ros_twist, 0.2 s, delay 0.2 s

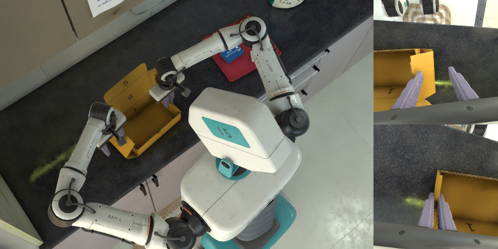R 458 -99 50, 2 0 -100, 1 100 0, 9. L 451 163 113, 0 1 -100, -9 100 1, 62. Base. Camera -130 371 1619, 28 -27 -92, -70 -71 0

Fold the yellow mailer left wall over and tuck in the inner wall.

right_twist: {linear: {x: 0.000, y: 0.000, z: 0.000}, angular: {x: 0.00, y: 0.00, z: 0.00}}
right_gripper: {position: 0.000}
left_twist: {linear: {x: -0.003, y: -0.095, z: -0.054}, angular: {x: 0.00, y: 0.00, z: 0.00}}
left_gripper: {position: 0.062}
cmd_vel: {linear: {x: 0.000, y: 0.000}, angular: {z: 0.00}}
